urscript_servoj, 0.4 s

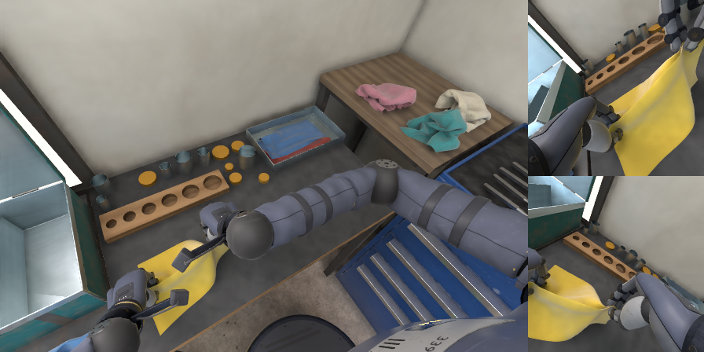R joints 66 -10 -86 95 30 -94 88, 417 206 109, -1 8 -100, 98 20 1, 0, tips 14 39 123, 24 52 125, 6 53 124, -10 43 56, -22 42 51. L joints 52 95 -95 134 14 -41 92, 361 361 27, 3 -12 -99, -98 -20 -1, 0, tips 16 -44 122, 23 -57 125, 6 -56 123, -10 -43 56, -22 -42 51. Torso joints 686. Base. Camera 170 213 665, 55 -26 -80, -33 -94 8
servoj([1.1582, -0.1682, -1.5046, 1.6623, 0.5161, -1.6425, 1.5338]) # right
rq_move(255) # right
set_thumb([0.014, 0.039, 0.123]) # right
set_index([0.024, 0.052, 0.125]) # right
set_middle([0.006, 0.053, 0.124]) # right
set_ring([-0.010, 0.043, 0.056]) # right
set_little([-0.022, 0.042, 0.051]) # right
servoj([0.9074, 1.6635, -1.6558, 2.3324, 0.2469, -0.7081, 1.6057]) # left
rq_move(255) # left
set_thumb([0.016, -0.044, 0.122]) # left
set_index([0.023, -0.057, 0.125]) # left
set_middle([0.006, -0.056, 0.123]) # left
set_ring([-0.010, -0.043, 0.056]) # left
set_little([-0.022, -0.042, 0.051]) # left
set_torso([0.686])
set_base([0.000, 0.000, 0.0000])

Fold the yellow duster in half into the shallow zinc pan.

servoj([1.2172, -0.1198, -1.5268, 1.7174, 0.5690, -1.6186, 1.5821]) # right
set_thumb([0.017, 0.055, 0.117]) # right
set_index([0.021, 0.042, 0.121]) # right
set_middle([0.005, 0.047, 0.121]) # right
set_ring([-0.011, 0.043, 0.056]) # right
servoj([0.9408, 1.7078, -1.5867, 2.3783, 0.3860, -0.7255, 1.5096]) # left
set_thumb([0.017, -0.055, 0.117]) # left
set_index([0.022, -0.049, 0.122]) # left
set_middle([0.006, -0.050, 0.120]) # left
set_base([0.000, 0.000, -0.0003])
